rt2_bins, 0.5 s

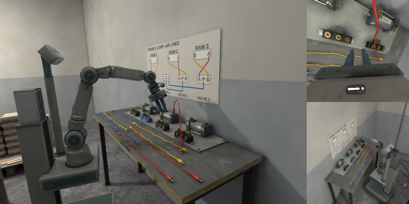R 599 -68 162, 31 -18 -93, 54 -77 33, 24. Base. Camera 242 -1088 429, 27 94 -20, 96 -29 -4

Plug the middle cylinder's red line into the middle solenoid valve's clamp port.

0 120 56 117 86 202 157 200 128 128 128
